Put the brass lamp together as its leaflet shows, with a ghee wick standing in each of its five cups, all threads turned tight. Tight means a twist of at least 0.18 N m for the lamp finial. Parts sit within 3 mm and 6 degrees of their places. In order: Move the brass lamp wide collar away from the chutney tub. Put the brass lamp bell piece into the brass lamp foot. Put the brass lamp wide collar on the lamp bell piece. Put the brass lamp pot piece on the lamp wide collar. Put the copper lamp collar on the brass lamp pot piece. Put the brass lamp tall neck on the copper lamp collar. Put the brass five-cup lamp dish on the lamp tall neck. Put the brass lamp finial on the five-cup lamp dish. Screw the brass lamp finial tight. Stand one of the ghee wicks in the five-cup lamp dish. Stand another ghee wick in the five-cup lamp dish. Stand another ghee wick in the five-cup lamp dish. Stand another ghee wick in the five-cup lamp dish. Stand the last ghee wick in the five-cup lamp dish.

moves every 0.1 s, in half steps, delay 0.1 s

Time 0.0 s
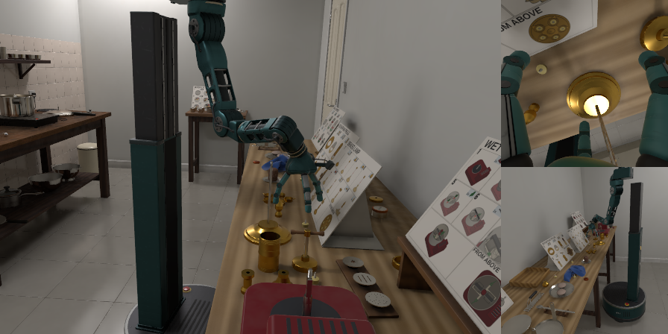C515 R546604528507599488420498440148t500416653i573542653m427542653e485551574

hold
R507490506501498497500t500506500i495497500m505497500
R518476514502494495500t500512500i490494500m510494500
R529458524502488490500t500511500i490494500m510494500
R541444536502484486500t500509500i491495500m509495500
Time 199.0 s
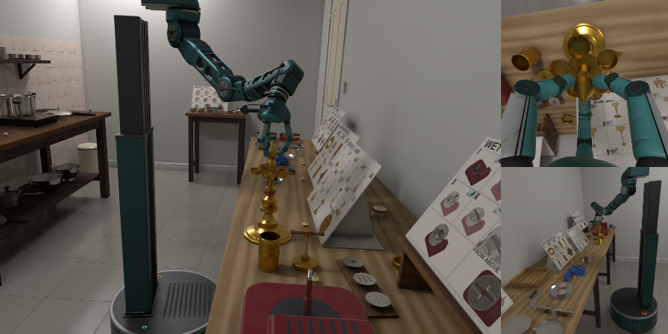C515 R521564529499600500547500588030t500475652i519511651m480512652e485526589

R498500501500390500500t500499500i502501500m498501500
R500500500499390498500t500499500i503502500m498501500
R497500499499392498500t500498501i503502501m497501501
R497500499499420498500
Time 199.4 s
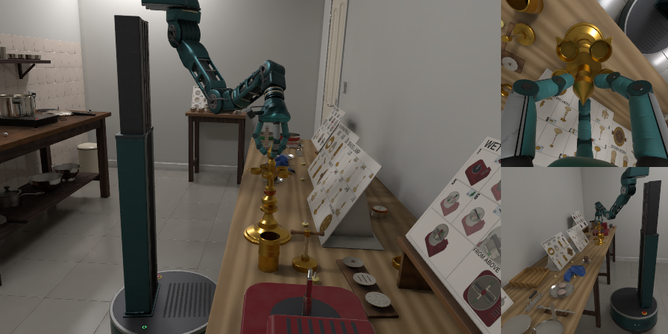C515 R521564529500600500467500594034t500474652i522512651m478513652e476535591

R499500498499464498500i502501501
hold
hold
R501500502t500501500m501500500
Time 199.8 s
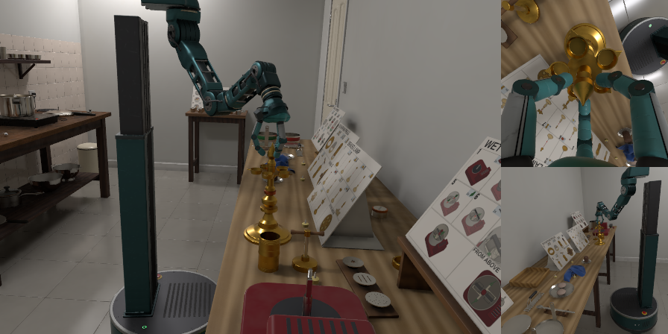C515 R521564529501600499452501588037t500473653i523513652m477513653e474536591

R499500503500504500500t500506500i496498500m505497500
R498500501501506502500
R500500500501506502500i496498500
R500500500500514500500t500502499i498499499m502499499
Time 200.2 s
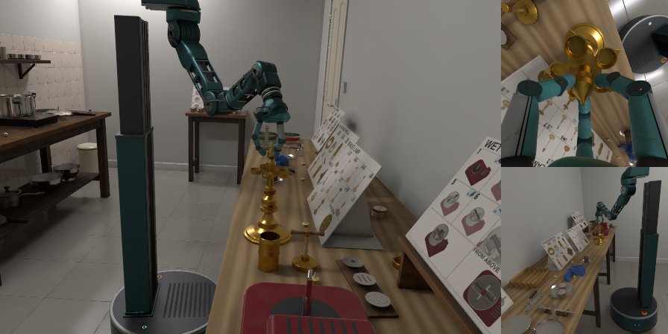C515 R521564529500600499455501589029t500477653i520512652m481511653e475536591

R501500502500550500500t500506497i495497497m506496496
R499500503500590500500m506497497
R498500501500606500500t500505498i497498499m504498498
R500500500501608502500t500508497i495497498m507496497
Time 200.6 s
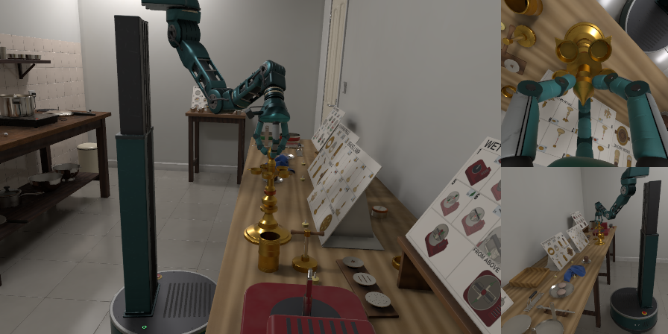C515 R521565529500600500500500600026t500478652i518510651m482510651e478534591

R500498500501610502500t500510496i491495496m510494495
R498498501500610500500t500512495i489494495m512493494
R498500501498604501500t500512494i488493494m514492493
R500498500501598502500t500513494
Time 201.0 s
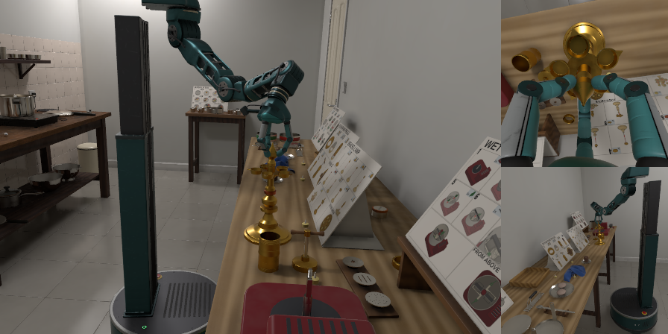C515 R521565529500600500579500561024t500479652i517510651m483510651e489518585

R498498501501566502500t500512495
R496498502500526500500
hold
hold
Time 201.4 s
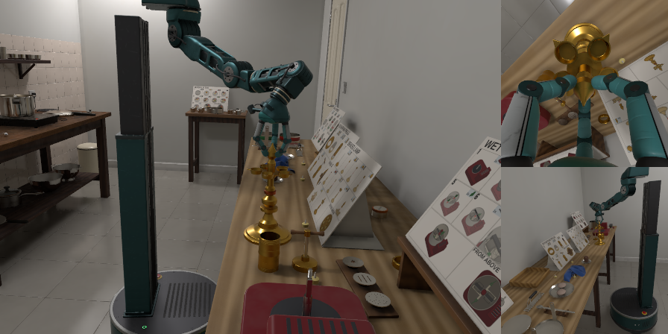C515 R521565529499600500594501534024t500479652i517510651m483510651e491510582

R496498502500492500500t500507497i493496496m508495496
R498498501500480500500t500501499i499499499m502499499
R498498501500444500500t500499500i501500500m499500500
R498500501500408500500t500498500i501501500m499501500
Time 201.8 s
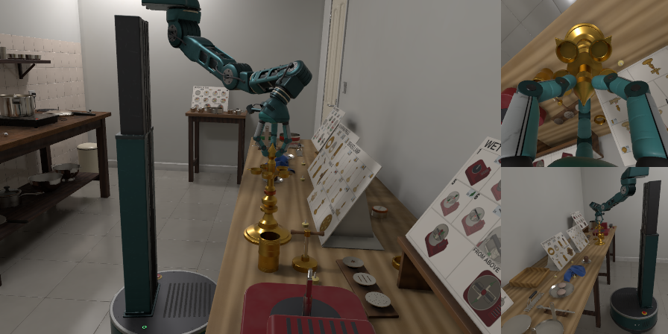C515 R521564529499600500585501552026t500478652i518510651m481511652e490515584

R499500503500392500500t500498500i501501500m499501500
R499500503500390500500t500497500i502501500m498501500
R498500501499392498500
R497502499499392498500
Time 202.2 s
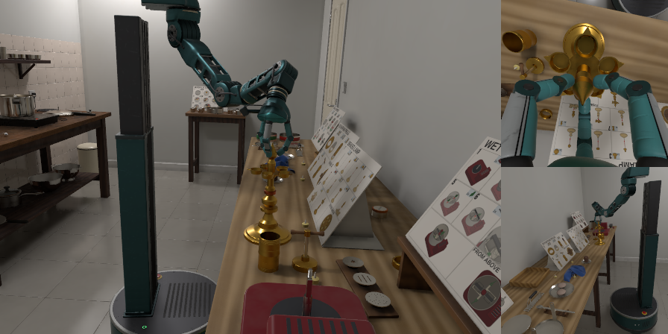C515 R521564529500600500520500598031t500475652i520511651m479512652e482530590

R497502499500390500500t500499500i502501501m498501500
R499500498500398500500t500499500i503501501m498501500
R499498498499438498500t500499500
R500500500499478498500i502501501
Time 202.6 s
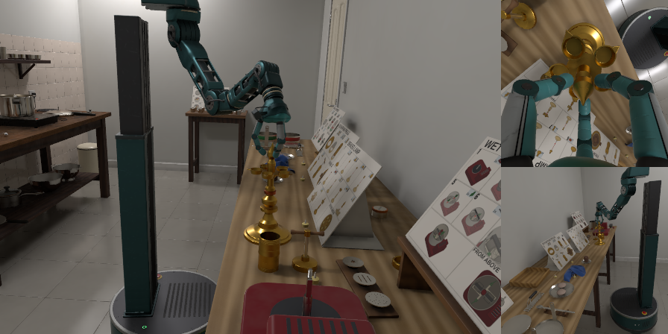C515 R521564529500600499454501589035t500474652i522513652m478513652e475535590

Rt500499500m499501500
hold
Rt500502500i498499500m501499500
R498500501500504500500t500504500i496497500m503498500
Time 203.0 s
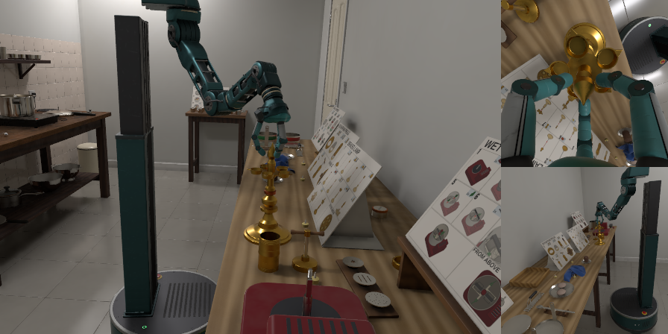C515 R521565529500600499452501588037t500473652i523513652m477513652e474536590

R498500501500506500500
R500500500500506500500t500504500i496498500m503498500
R500498500500514500500t500501500i499499499m501500500
R501500502500550500500t500505498i493496497m506496498
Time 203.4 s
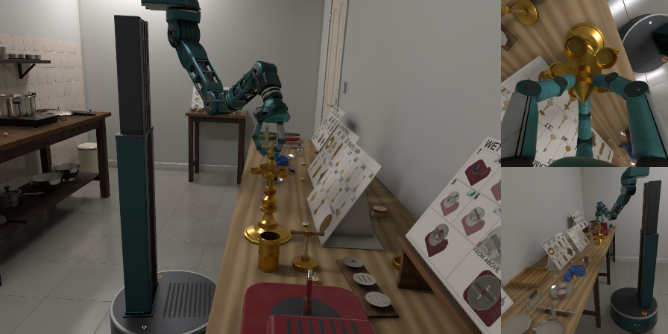C515 R521564529500600499458501591028t500477652i519511652m480511652e475536591

R501500502500588500500t500511495i486492492m513493493
R501500502500606500500t500515493i483490490m517490490
R500498500501610502500
R500498500501610502500t500515493i483490490m517490490
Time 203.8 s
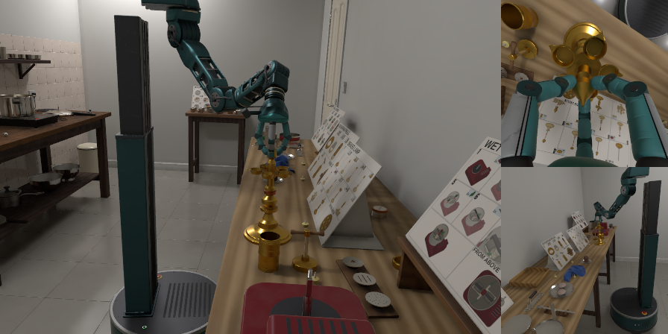C515 R521565529500600500530500595024t500479651i516509651m482510651e482529590

R500498500500608500500t500516493i482489490m518489490
R500498500498606501500i481489489m519489489
R500498500501600502500
R499498498501566502500i482489489
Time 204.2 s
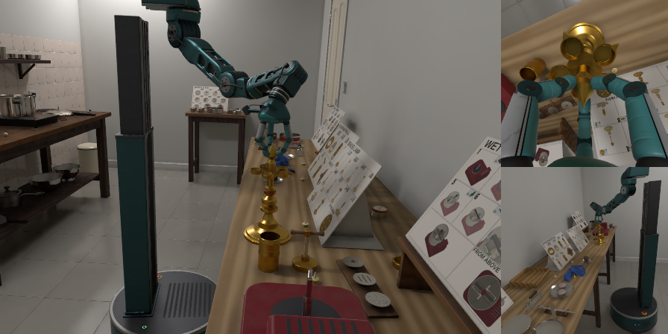C515 R521565529500600500589500545023t500479651i516509651m482510651e490513583

R497498499
R497498499500504500500t500514493i482490490m517490490
hold
hold
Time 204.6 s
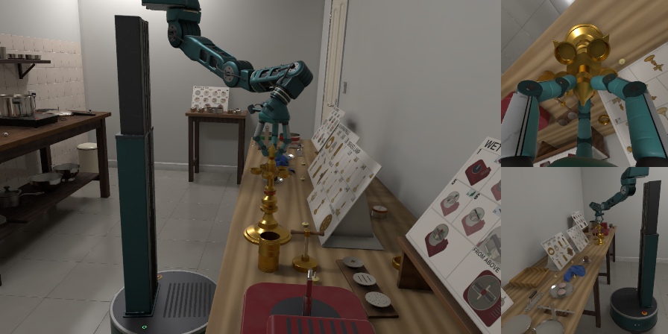C515 R521565529499600500594501535023t500479651i516509651m482510651e491509582

R497498499499492498500t500512494i485491492m515491492
R497498499499480498500t500505498i494496497m506496497
R498498501500446500500t500499500i501500500m499500500
R498498501500410500500t500499500
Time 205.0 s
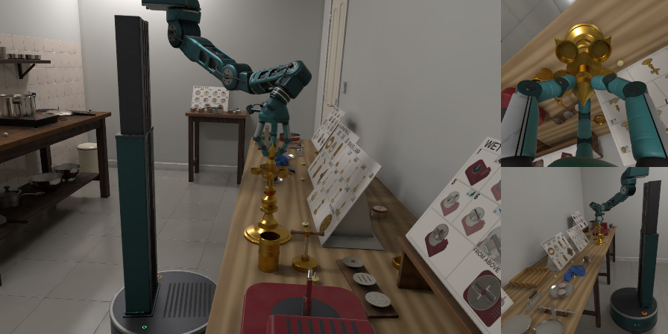C515 R521565529499600500585501552025t500478652i517510651m481511651e490515584

R498498501500392500500t500499500i501501500m499501500
R498500501500390500500t500498500i501501500m498501500
R498502501499390498500i502501500
R500502500499390498500
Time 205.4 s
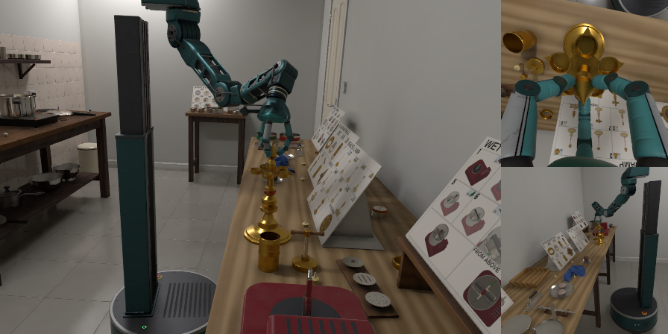C515 R521564529500600500520500598030t500476652i518511651m479512651e481530590

R499500498498390501500
R497500499498398501500i502501500
R497500499499438498500t500499500i503502500m499501500
R500500500501478497500t500498501i503502501m498501501
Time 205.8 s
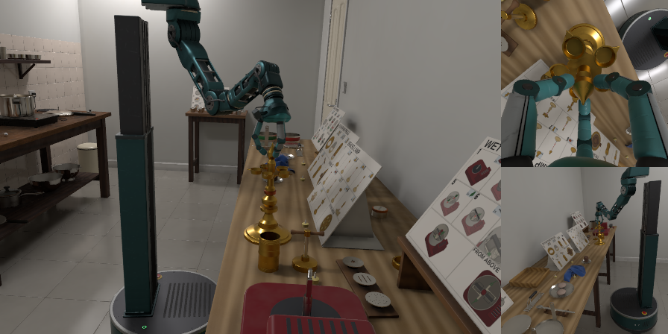C515 R521564529500600499453501588032t500475652i521512651m479512651e475536591

hold
Ri502501501
R500500500500502500500t500503500i499499501m501499501
R498500501500504500500t500506500i496498501m503498501
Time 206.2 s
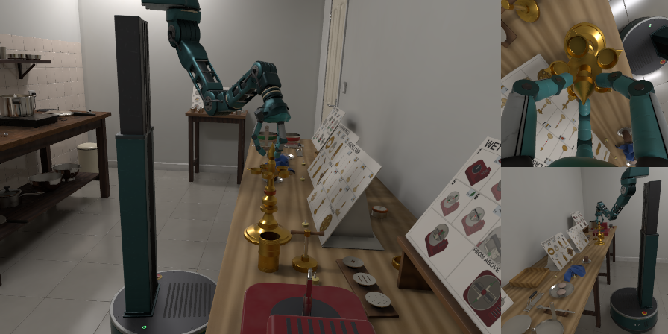C515 R521564529500600499452501588036t500474653i523513652m477513652e474536590

R498500501500506500500i496498500m504498500
R500500500500508500500t500504500i495497500m505497500
R501500502500514500500t500505498i494496497m506496497
R499500503501550502500t500509495i488493494m511493494
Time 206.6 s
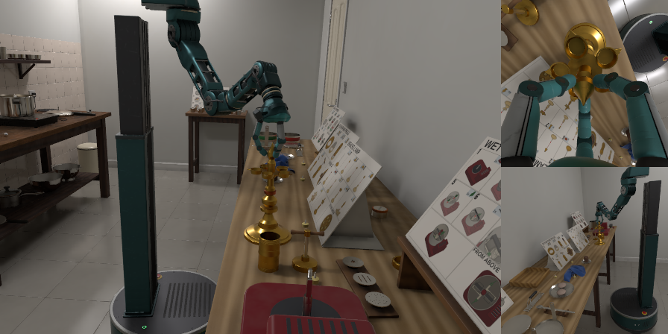C515 R521564529501600499458501591026t500478653i518511653m481511653e475536591

R498500501501588502500t500509495
R500500500500606500500t500508496i492495496m508495496
R498498501500610500500t500512495i488493493m512493493
R498498501500610500500t500515493i483490490m517490490
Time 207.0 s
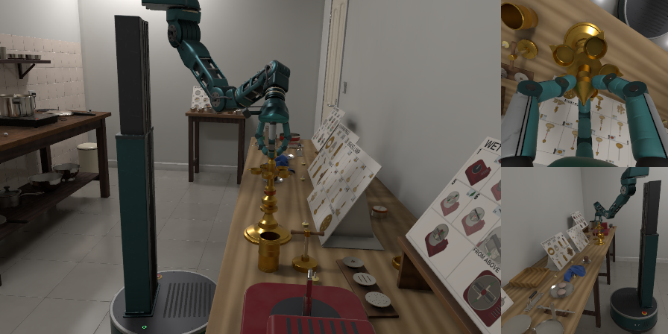C515 R521565529500600500530500595024t500478652i517510652m482510652e482529590

R500498500501608502500t500516492i483490489m518489489
R500498500501604502500t500516492i482489489m518489489
R498498501498598501500t500517492m519488489
R498496501498566501500i481488488m520488488
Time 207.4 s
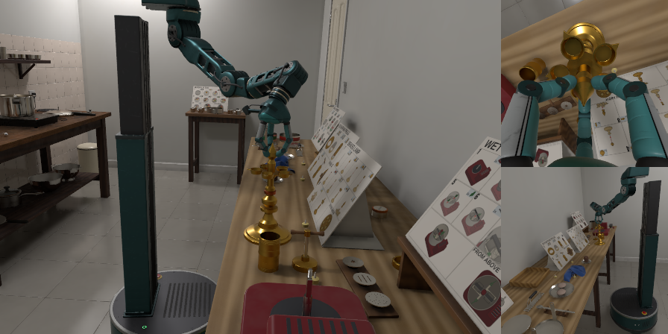C515 R521565529500600500589500546023t500479651i517510651m483510651e490514583

R498496501501526502500t500518492i481488488m520488488
Ri481488488m520488488
hold
Rt500514493i484490490m517489490
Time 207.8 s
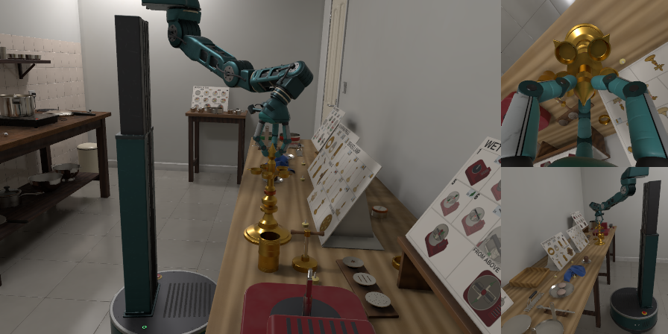C515 R521565529499600500594501534023t500479652i517510651m483510651e491509582

R496498502499496498500t500506498i493496497m507495497
R496498502499494498500t500499500i501500500m499500500
R498498501500492500500t500499500
R498498501502488499500t500498500i501501500m499501500
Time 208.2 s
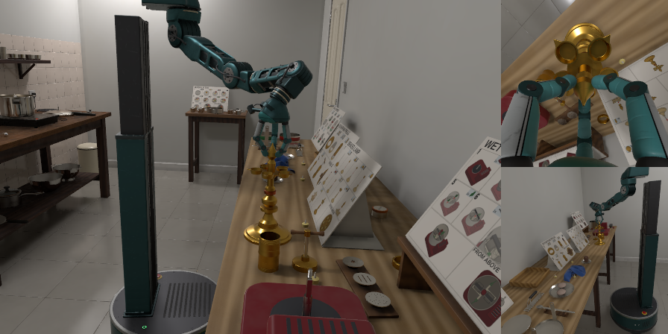C515 R521565529499600500593501536026t500478652i518510652m481511652e491511582

R500500500502456499500t500498500i502501500
R500502500499416498500t500497500i503502500m499501499
R501500502499394498500m498501499
R499500503498390501500
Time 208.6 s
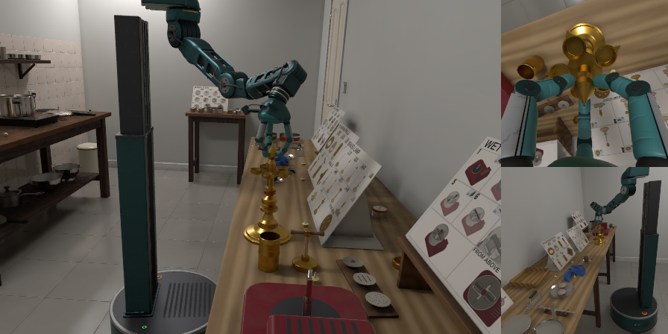C515 R521565529500600500569500573031t500475652i520512652m480512651e488519586

R498500501498390501500t500499500i502501500m498501500
R497500499500392500500t500499500m498501501
R497500499500392500500t500498500
R497500499499394498500i502501501
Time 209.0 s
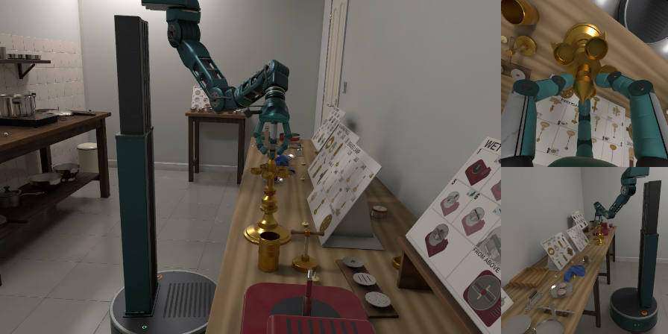C515 R521564529499600500483500598036t500474652i522513652m477513652e478534591

R500500500499428498500
R500500500499472498500
hold
hold
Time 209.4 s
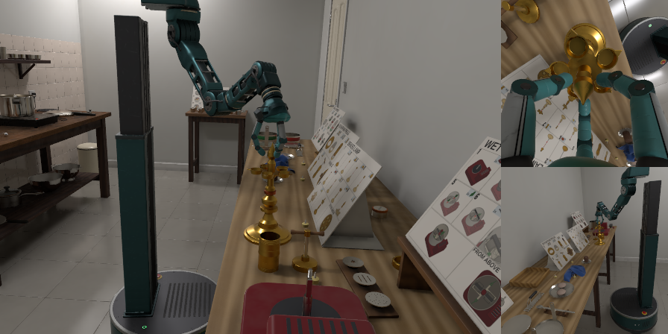C515 R521564529500600499452501588037t500473652i523514652m477513652e474536591

R500500500500504500500t500501500i499499500
R500500500501506502500t500504500i496497500m503498500
R500500500501506502500
R500498500500514500500t500504500i496497500
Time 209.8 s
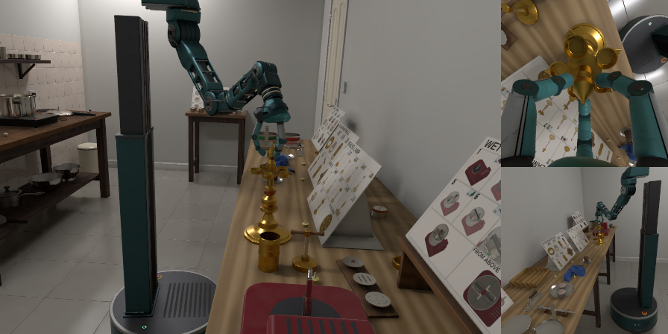C515 R521564529500600499455501589032t500476652i521512653m479512652e475536591

R499500503502550499500t500504500i496498500m503498500
R501500502502588499500t500499500i499499499m500500501
R501500502500606500500t500506497i492496496m507496497
R500500500499610503500t500513494i484491491m515491492
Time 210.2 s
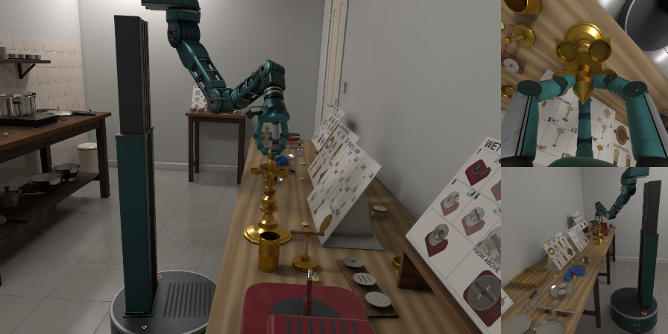C515 R521565529501600500510500600027t500477652i517510652m481511652e480532591

R502500499499610503500t500520491i477487486m523487486
R502498499500608500500t500521490i476486485m525486484
R499498498500604500500
R499498498501598502500t500519490i478487485m523487485
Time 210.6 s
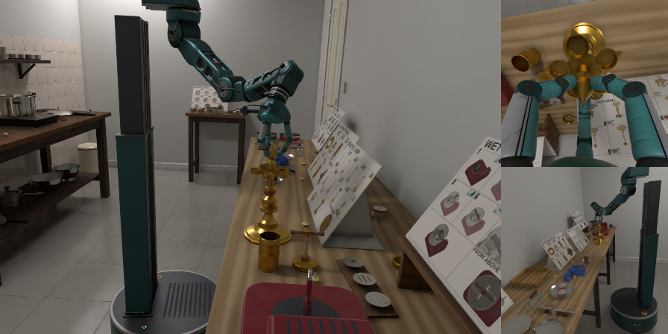C515 R521565529500600500579500561023t500479651i515509651m483510651e488519585

R499498498501566502500t500519491i478487486m522487486
R497498499500528500500t500518491i479488487
hold
hold
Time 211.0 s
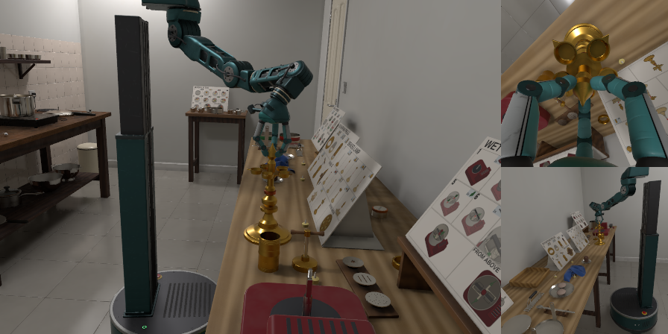C515 R521565529499600500594501534023t500479651i515509651m483510651e491510582

R497498499500496500500t500515492i482490489m519489489
R497498499500492500500t500507497i492495496m508495496
R497498499500492500500t500499500i500500501m499500500
R497498499499484498500t500499500i501500500
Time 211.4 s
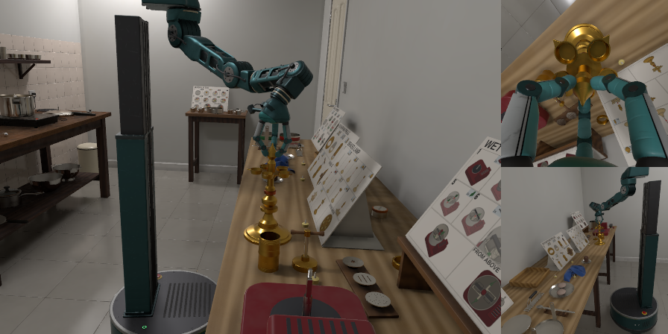C515 R521565529499600500593501537025t500478652i516509651m482511651e491510582

R497498499499448498500t500498500i501501500m499501500
R498500501502410499500t500498500i501501499m499501500
R498502501500392500500t500497500i501501499m498501500
R500502500499390498500t500499500
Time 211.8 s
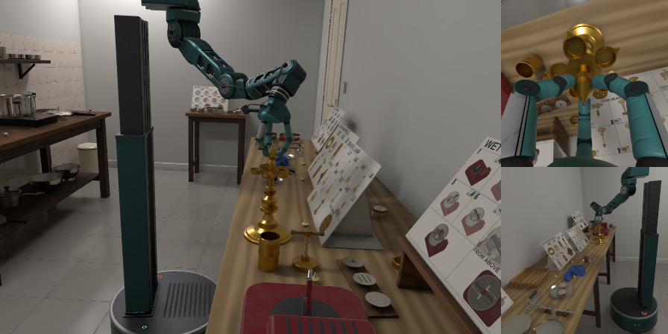C515 R521564529500600500557500582029t500476652i518510651m480512652e486524588

R498500501500392500500
R498500501498392501500t500499500i503502501m499501500
R497500499499390498500i504502501m498501500
R499500498499398498500t500498501m498501501
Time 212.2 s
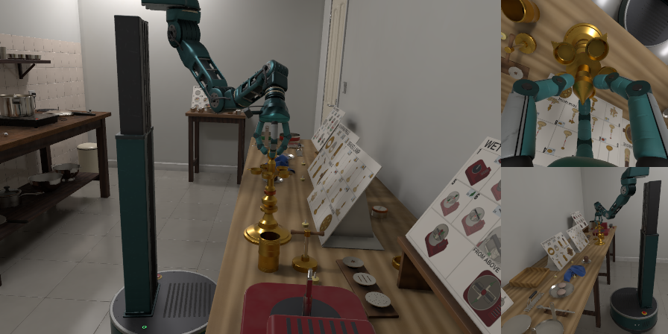C515 R521564529500600500479500598033t500474652i521512651m478513652e477534591

R499500498499436498500i503502501
R500500500
R501500502500498500500
R501500502
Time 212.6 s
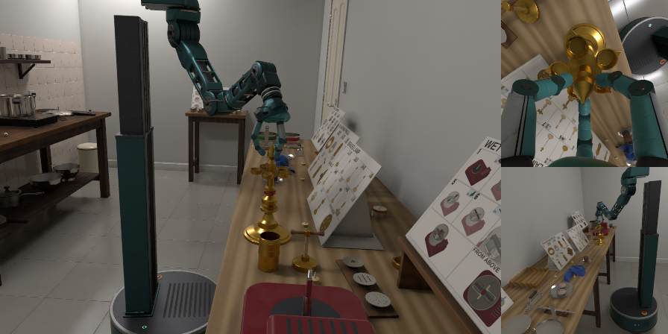C515 R521564529500600499452501588037t500473653i523513652m477514653e474536591

Rt500503500i498499500m503498500
R498500501500504500500t500505500i496498500m505497500
R498500501500506500500t500505500
R500500500500506500500t500505500i496498500m504498500
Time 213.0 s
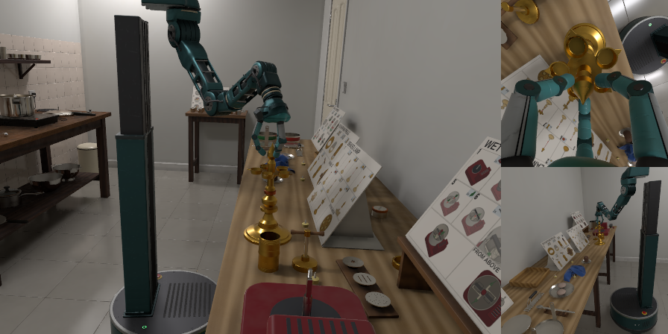C515 R521564529500600499454501589030t500477653i521512652m480511653e474536591

R500500500500514500500t500503499i498499499m503498499
R500500500503550501500t500508496i491495495m510494495
R499500503503588501500t500513493i485491491m517490490
R500500500500606500500t500514493
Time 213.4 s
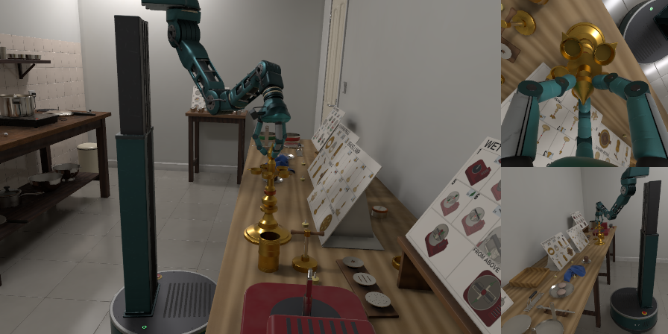C515 R521565529500600500489500599024t500478652i517510651m483510652e478534591

R500498500498610501500t500516492i484491491m518489489
R498498501498610501500t500518491i481489489m521488487
R498498501501608502500t500519491i480488488m523487486
R498498501501604502500
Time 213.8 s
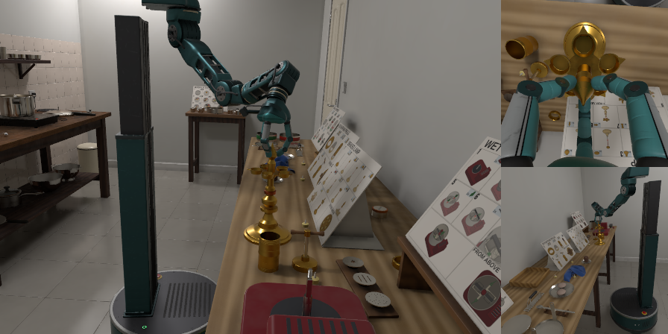C515 R521565529500600500566500575023t500479652i516509650m483510651e487522587

R498498501500598500500
R498498501500566500500
R496498502501526502500
hold
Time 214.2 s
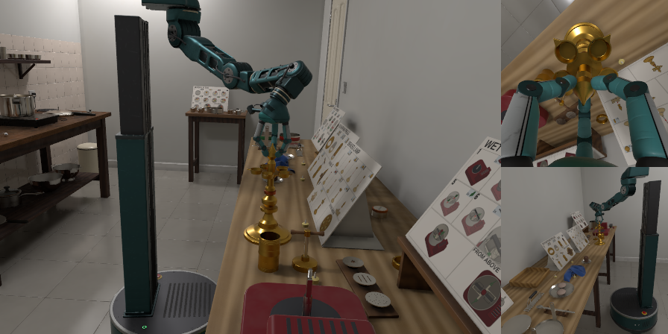C515 R521565529499600500594501535023t500479651i516509650m483510651e491510582

Rt500518491i481488489m521487486
Rt500516493i484490491m518489489
R496498502499496498500t500507497i493496497m508495496
R496498502499494498500t500499500i501500500m500500501
